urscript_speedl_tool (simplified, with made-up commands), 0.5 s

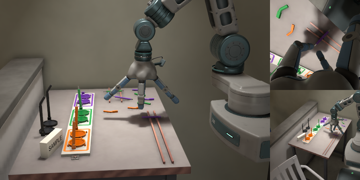R 21 431 1184, -3 100 1, -7 0 -100, 19, tips 0 -18 158, 124 0 138, 0 19 157, -124 0 138. Base. Camera 494, 0 31 95, 100 0 0

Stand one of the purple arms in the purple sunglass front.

speedl(in_tool([0.028, 0.003, 0.004, -0.01, 0.05, -0.16]), a=5)
rq_move(225)
set_thumb([0.000, 0.000, 0.000])
set_index([0.000, 0.000, 0.000])
set_middle([0.000, 0.000, 0.000])
set_ring([0.000, 0.000, 0.000])
set_base([0.000, 0.000, 0.000])
